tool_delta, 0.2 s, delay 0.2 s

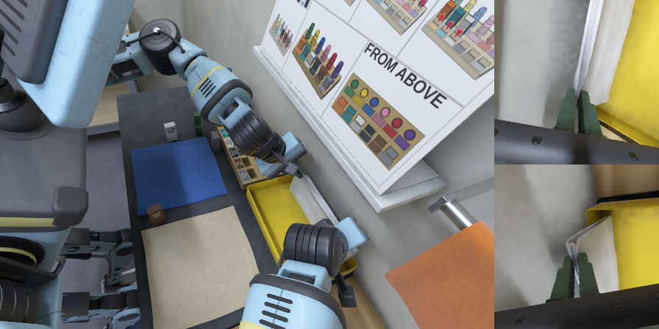R 258 507 225, 61 70 37, -66 71 -25, 8. L 186 511 412, 70 71 10, -67 70 -25, 7. Base. Camera 1440, 7 77 64, 100 -9 0

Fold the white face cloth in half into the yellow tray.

R501497509500500500499 L499496510501500500498 B500500500
